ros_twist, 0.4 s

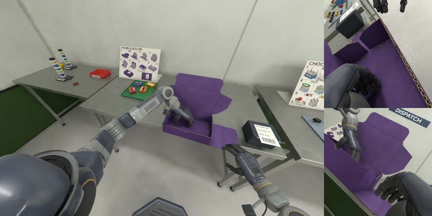R 402 -200 834, 57 32 -76, 68 33 65, 59, tips 15 9 125, 21 84 126, 4 84 125, -12 84 122, -28 87 109. L 542 29 817, 1 0 -100, -7 100 0, 51, tips 15 -17 124, 21 -85 125, 4 -80 125, -12 -83 121, -27 -86 109. Base. Head 17 43. Camera 108 24 1337, 70 22 -68, 29 -96 0

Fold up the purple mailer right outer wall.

right_twist: {linear: {x: -0.006, y: -0.004, z: -0.017}, angular: {x: -0.03, y: -0.07, z: 0.00}}
right_gripper: {position: 0.060}
right_thumb: {thumb_x: 0.000, thumb_y: 0.000, thumb_z: 0.000}
right_index: {index_x: 0.000, index_y: 0.000, index_z: 0.000}
right_middle: {middle_x: 0.000, middle_y: 0.000, middle_z: 0.000}
right_ring: {ring_x: 0.000, ring_y: 0.000, ring_z: 0.000}
right_little: {little_x: 0.000, little_y: 0.000, little_z: 0.000}
left_twist: {linear: {x: 0.000, y: 0.000, z: 0.000}, angular: {x: 0.00, y: 0.00, z: 0.00}}
left_gripper: {position: 0.055}
left_thumb: {thumb_x: 0.000, thumb_y: 0.000, thumb_z: 0.000}
left_index: {index_x: 0.000, index_y: 0.000, index_z: 0.000}
left_middle: {middle_x: 0.000, middle_y: 0.000, middle_z: 0.000}
left_ring: {ring_x: 0.000, ring_y: 0.000, ring_z: 0.000}
left_little: {little_x: 0.000, little_y: 0.000, little_z: 0.000}
cmd_vel: {linear: {x: 0.000, y: 0.000}, angular: {z: 0.000}}
head: {pan: 0.00, tilt: 0.00}
